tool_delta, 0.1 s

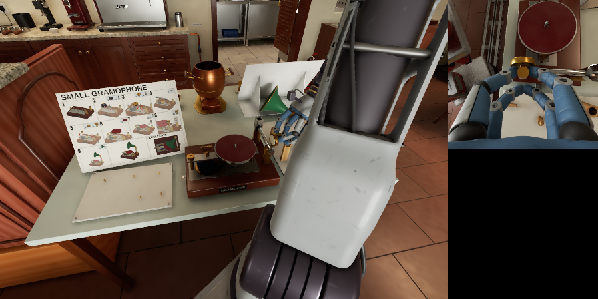R 194 397 491, -50 83 -22, -27 9 96, 11, tips 19 -13 145, 18 13 146, -18 5 146, -18 -5 145. Base. Head -41 42. Camera 569, 0 67 74, 100 0 0

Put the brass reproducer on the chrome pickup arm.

R504502512496504490489t500513494i500480491m500480489r500520489 B500500500
